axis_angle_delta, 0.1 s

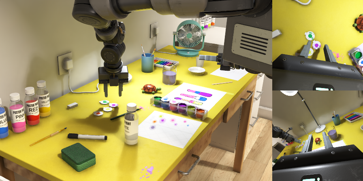R 537 -192 168, 89 46 -7, 42 -86 -29, 33. L 648 185 56, 30 -16 -94, -45 -89 1, 44. Camera -398 806 591, 75 -53 -40, -57 -82 1

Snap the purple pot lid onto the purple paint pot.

right position: 0.0 0.0 0.0; rotation: 0.58 -0.75 0.32 0.1
left position: 0.0 0.0 -0.3
